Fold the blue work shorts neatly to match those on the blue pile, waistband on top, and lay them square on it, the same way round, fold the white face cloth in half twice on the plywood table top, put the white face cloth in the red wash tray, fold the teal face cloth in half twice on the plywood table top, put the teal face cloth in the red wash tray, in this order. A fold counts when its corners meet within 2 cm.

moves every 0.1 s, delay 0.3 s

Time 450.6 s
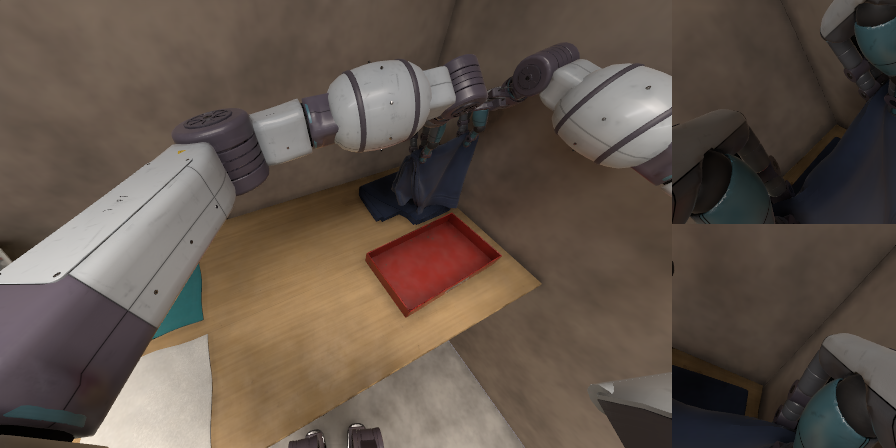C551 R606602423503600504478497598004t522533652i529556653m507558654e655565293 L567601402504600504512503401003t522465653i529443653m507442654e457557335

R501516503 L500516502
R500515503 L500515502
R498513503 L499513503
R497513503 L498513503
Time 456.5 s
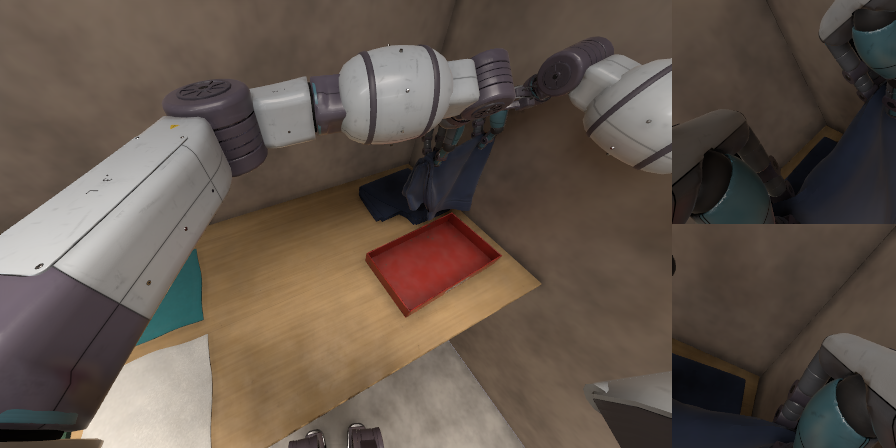C551 R611597413504600505479496598004t522533652i529556653m507558654e662560283 L573597392505600504511503401003t522465653i529443653m506442654e459547335

hold
hold
hold
hold
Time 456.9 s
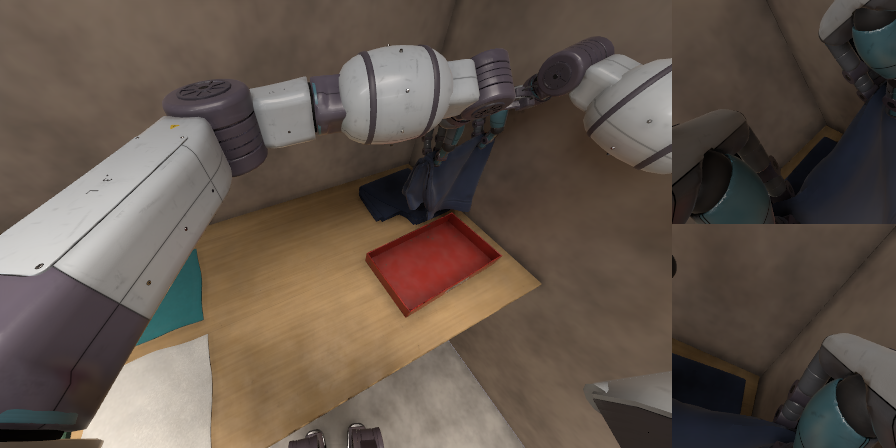C551 R611597413504600505479496598004t522533652i529556653m507558654e662560283 L573597392505600504511503401003t522465653i529443653m507442654e460547335

hold
R502499496 L501500497
R504500493 L503500493
R506500489 L506499488
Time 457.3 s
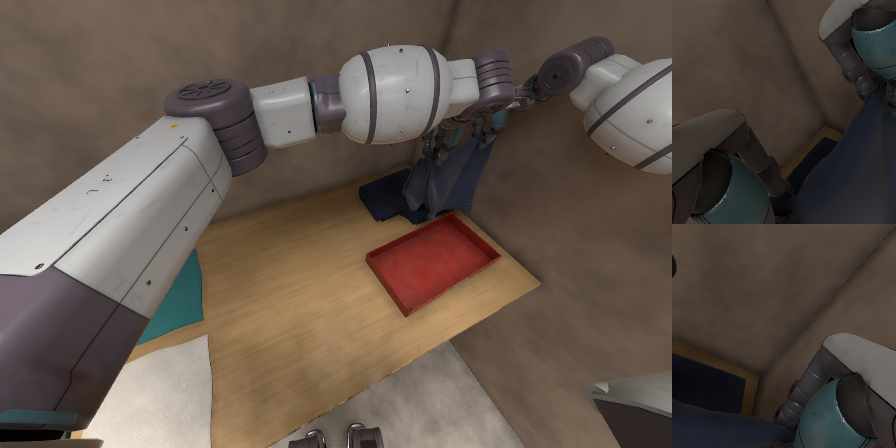C551 R611597413504600505479496598004t522533652i529556653m507558654e662560283 L573597392505600504511503401003t522465653i529443653m506442654e460547335

R506500486 L507499485
R507499484 L507500484
R507501484 L507500484
R507501486 L506501486500501500500
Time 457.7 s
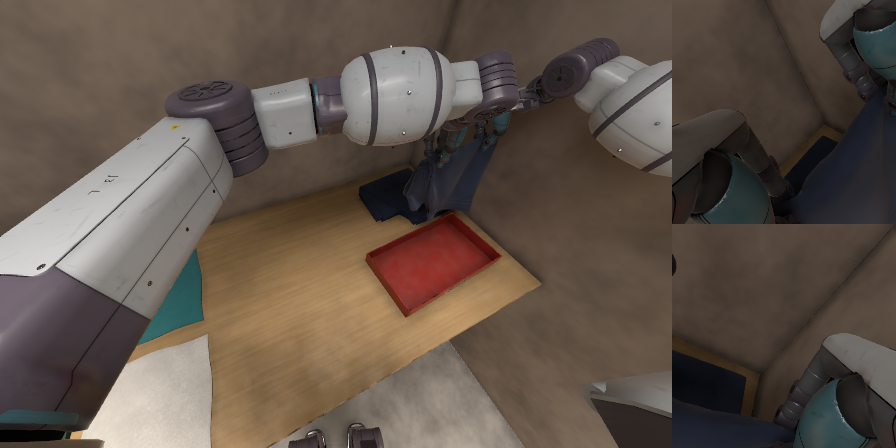C551 R613597411504600505479496598004t522533652i529556653m507558654e664559280 L574597389505600504511503401003t522465653i529443653m506442654e460548335

R506501488500501500500 L506501487e503498500
R505501489 L505501489
R504502491 L504501491
R504502493499500500500 L503502493
